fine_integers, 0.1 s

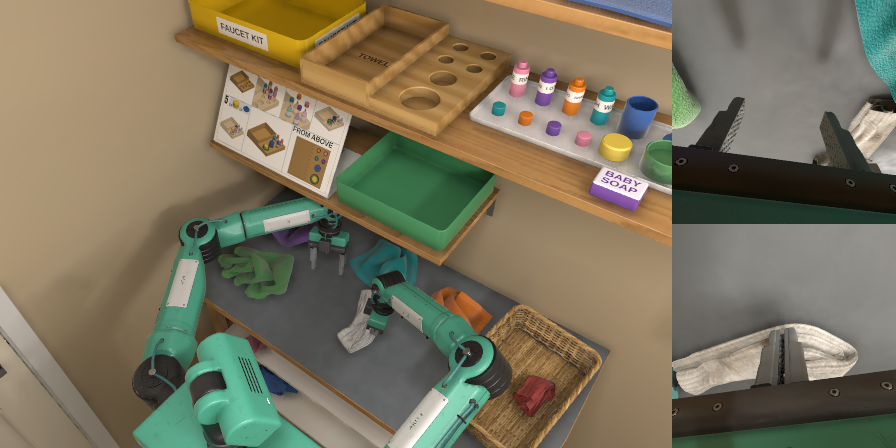R 585 33 32, -6 16 -99, -95 -32 1, 3. L 660 261 69, -28 -12 -95, 35 -94 1, 76. Base. Camera -155 -465 1362, 54 45 -71, 61 -79 -4
58478,3289,3164,-24669,17751,2177,269,66004,26088,6850,29901,5452,-4684,7555,0,0,0

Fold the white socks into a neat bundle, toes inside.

58848,4397,3337,-25764,16281,2272,457,66019,26100,6832,29900,5452,-4688,7555,22,19,5
